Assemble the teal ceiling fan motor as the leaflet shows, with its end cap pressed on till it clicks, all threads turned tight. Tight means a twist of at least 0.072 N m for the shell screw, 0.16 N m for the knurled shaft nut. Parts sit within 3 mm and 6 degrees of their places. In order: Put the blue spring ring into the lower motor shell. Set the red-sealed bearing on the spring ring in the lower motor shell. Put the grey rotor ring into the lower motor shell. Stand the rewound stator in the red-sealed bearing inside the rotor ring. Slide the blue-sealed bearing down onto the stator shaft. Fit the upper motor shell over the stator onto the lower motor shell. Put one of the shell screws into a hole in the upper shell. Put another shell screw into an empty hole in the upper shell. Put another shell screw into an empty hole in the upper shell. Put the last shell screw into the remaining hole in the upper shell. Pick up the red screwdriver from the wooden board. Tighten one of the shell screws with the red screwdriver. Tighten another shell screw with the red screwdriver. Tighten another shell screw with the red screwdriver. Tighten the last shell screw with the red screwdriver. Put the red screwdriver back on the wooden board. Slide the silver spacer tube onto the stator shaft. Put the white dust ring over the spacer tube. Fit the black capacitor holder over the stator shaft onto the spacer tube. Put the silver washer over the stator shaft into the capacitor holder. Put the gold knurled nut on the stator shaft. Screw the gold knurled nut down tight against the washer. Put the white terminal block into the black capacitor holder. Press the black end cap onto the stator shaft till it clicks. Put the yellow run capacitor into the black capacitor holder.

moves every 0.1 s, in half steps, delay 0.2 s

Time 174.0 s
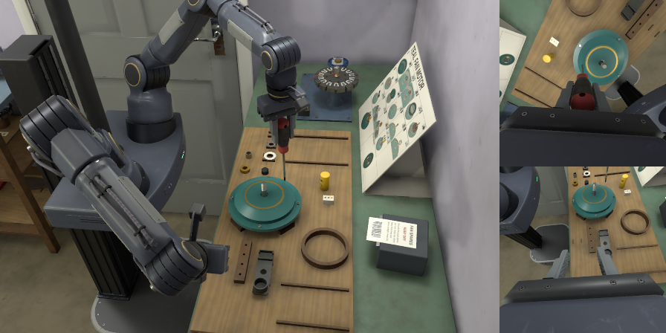C541 R468690401511571570599500484050e410614409 L508684483500600500412500452033e464614547

L472502532500390500500
L477502531500388500500
L477504528500388500500
L480506525500388500500
L487510518500390500500
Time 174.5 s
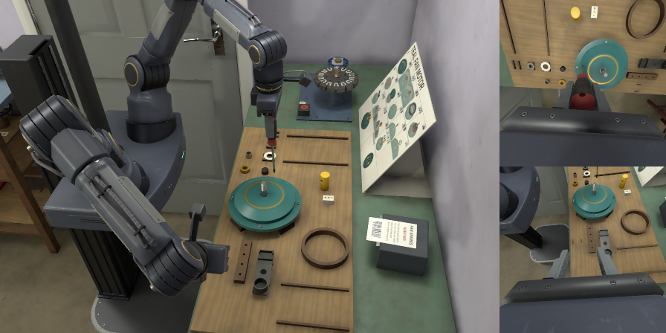C541 R468690401511571570599500484050e410614409 L501684491500600500492500400033e454606551

L493514510500390500500
L496516504500390500500
L496516504500396500500
L497508506500434500500
hold
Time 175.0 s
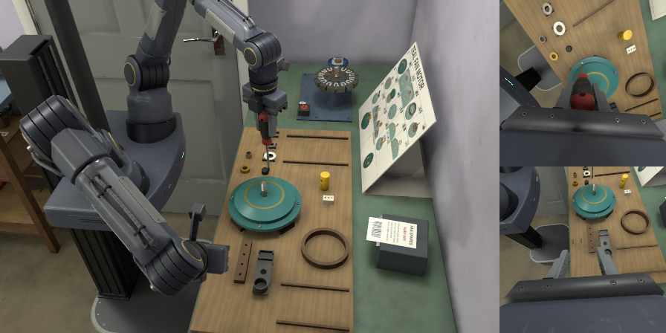C541 R468690401511571570599500484050e410614409 L499688495500600500580500440033e448603549

hold
L499498501499500499500
hold
hold
L500512503500500500500
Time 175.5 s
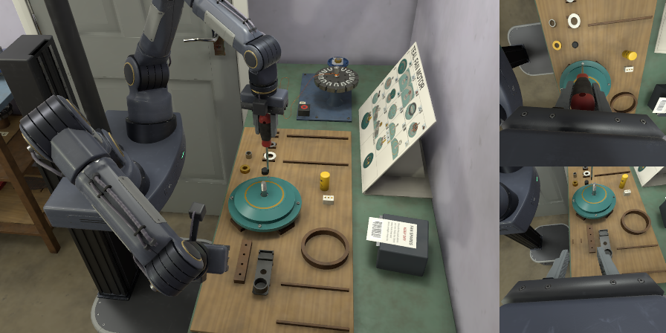C541 R468690401511571570599500484050e410614409 L499689495500600500594500466033e446602547

L500524503500498500500
L500528503
L500520503500506500500
L497512503500546500500e520508512
L496508504500588500500
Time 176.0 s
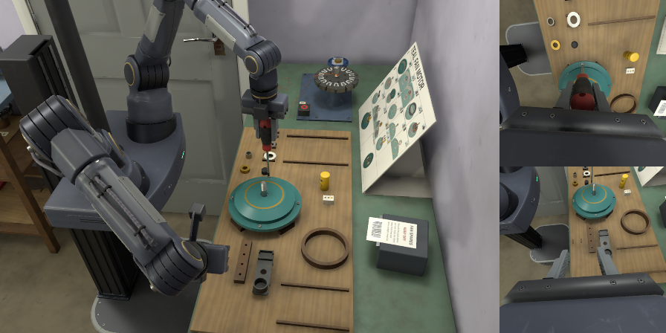C541 R468690401511571570599500484050e410614409 L499693495500600500594500467033e447603546

L496508504499610501500
L496508504499614501500
L496508504500614500500
L496508504500614500500
L497508506500614500500
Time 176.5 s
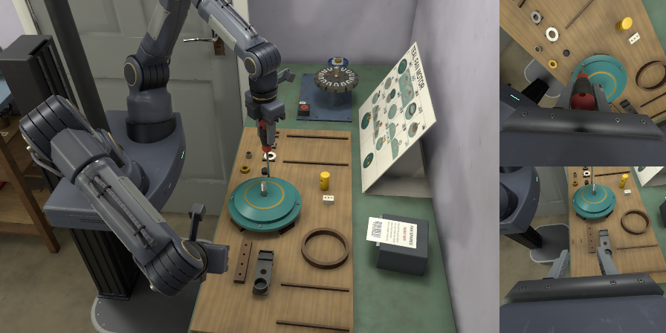C541 R468690401511571570599500484050e410615409 L498694495500600500550500413033e452605551

L498508507499616501500
L498508507497614500500
L498508507497616500500
L500508506499616499500
L500508506500616500500
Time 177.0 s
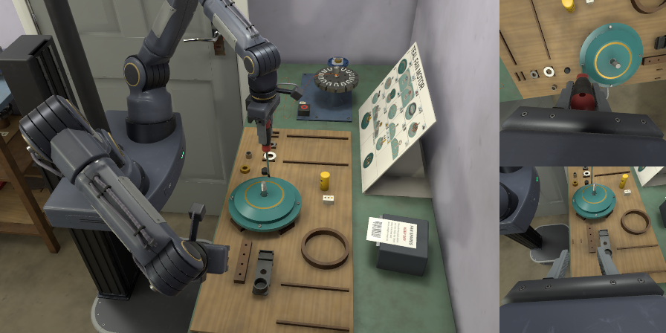C541 R468690401511571570599500484050e410615409 L498694496500600500452500412033e457607557

L501508504500616500500
L501508504500614500500
L501508504499614499500e526524522
L501508504497616500500e528524523
L503508503499616501500e528524520
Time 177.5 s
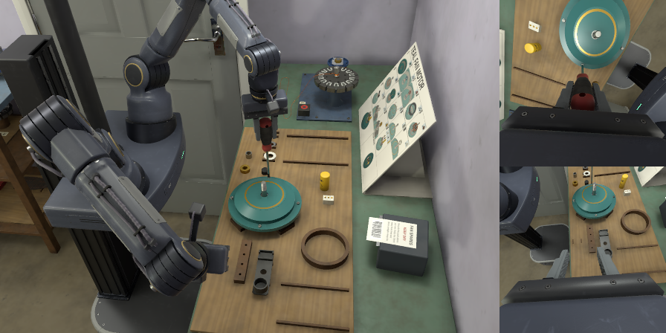C541 R468690401511571570599500484050e410615409 L498694497500600501400500495033e462610561

L501508501500612500500e525524515
L500508500500614500500
L501508501499616501500
L501508501499614501500
L500506500497604500500
